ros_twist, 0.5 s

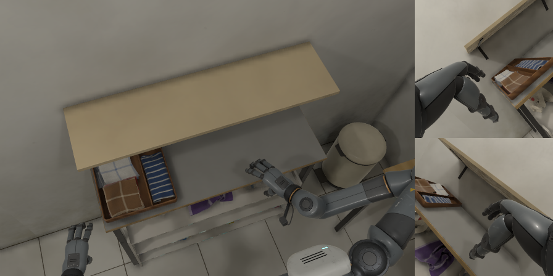R 470 -102 175, 47 19 -86, 80 31 51, 89, tips 17 -6 123, 28 99 125, 6 100 125, -17 100 121. L 453 500 178, 49 -15 -86, -84 21 -51, 92, tips 17 7 124, 29 -101 125, 6 -101 125, -17 -101 121. Base. Camera 18 291 1501, 44 -19 -88, -34 -94 3

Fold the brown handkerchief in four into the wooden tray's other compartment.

right_twist: {linear: {x: -0.019, y: -0.165, z: 0.006}, angular: {x: 0.00, y: -0.03, z: -0.16}}
right_gripper: {position: 0.096}
right_thumb: {thumb_x: 0.000, thumb_y: -0.015, thumb_z: -0.002}
right_index: {index_x: 0.001, index_y: 0.015, index_z: -0.002}
right_middle: {middle_x: 0.000, middle_y: 0.017, middle_z: 0.000}
right_ring: {ring_x: -0.001, ring_y: 0.015, ring_z: 0.000}
left_twist: {linear: {x: -0.029, y: 0.020, z: 0.008}, angular: {x: 0.00, y: 0.00, z: 0.02}}
left_gripper: {position: 0.096}
left_thumb: {thumb_x: 0.000, thumb_y: 0.007, thumb_z: -0.004}
left_index: {index_x: 0.000, index_y: -0.007, index_z: -0.002}
left_middle: {middle_x: 0.000, middle_y: -0.009, middle_z: 0.000}
left_ring: {ring_x: -0.001, ring_y: -0.009, ring_z: 0.000}
cmd_vel: {linear: {x: 0.000, y: 0.000}, angular: {z: 0.000}}
